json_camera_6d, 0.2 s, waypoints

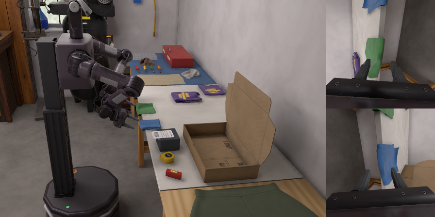R -178 93 1826, 84 35 42, 50 -81 -30, 50. L -214 2 2014, 86 41 29, -49 81 31, 50. Base. Camera 902, 4 -90 -43
{"right": {"position": [-0.178, 0.093, 1.826], "rotation": [-0.231, -0.461, 0.857, 0.496, -0.814, -0.304], "gripper": 0.050}, "left": {"position": [-0.214, 0.002, 2.014], "rotation": [0.113, 0.409, -0.906, -0.495, 0.814, 0.305], "gripper": 0.050}, "base": [0.000, 0.000, 0.000]}

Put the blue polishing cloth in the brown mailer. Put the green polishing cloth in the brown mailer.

{"right": {"position": [-0.178, 0.103, 1.831], "rotation": [-0.235, -0.454, 0.859, 0.362, -0.861, -0.356], "gripper": 0.050}, "left": {"position": [-0.215, 0.011, 2.019], "rotation": [0.109, 0.420, -0.901, -0.361, 0.861, 0.357], "gripper": 0.050}, "base": [0.000, 0.000, 0.000]}
